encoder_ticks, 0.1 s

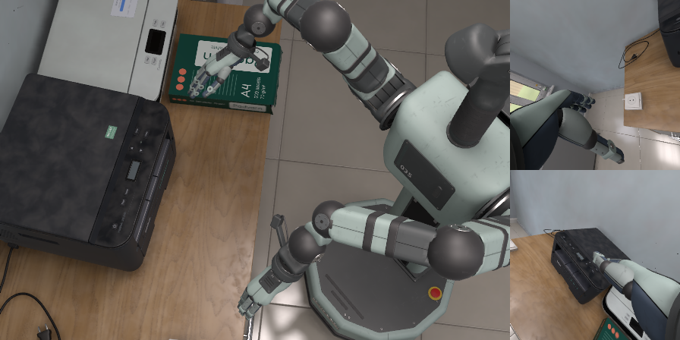R joints 153 6 -86 131 -65 -9 -12, 320 -452 1176, 15 29 -94, 84 -55 -3, 20, tips 51 78 71, 27 108 94, 5 113 100, -16 100 99. L joints 134 -4 56 90 55 -7 5, 538 -32 1151, 0 0 -100, -100 0 0, 81, tips 13 10 103, 18 -89 104, 3 -89 105, -11 -90 102. Torso joints 836. Camera 751 200 2501, -25 -31 -92, -79 62 1
3791,2114,1075,3543,1307,1944,1917,20,51,78,71,27,108,94,5,113,100,-16,100,99,3576,1999,2681,3077,2674,1968,2101,81,13,10,103,18,-89,104,3,-89,105,-11,-90,102,836

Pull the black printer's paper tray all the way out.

3748,2149,1113,3573,1327,2039,2036,10,50,79,70,26,105,95,5,100,107,-15,87,103,3575,1999,2680,3076,2674,1969,2101,81,13,10,103,18,-89,104,3,-89,105,-11,-90,102,836
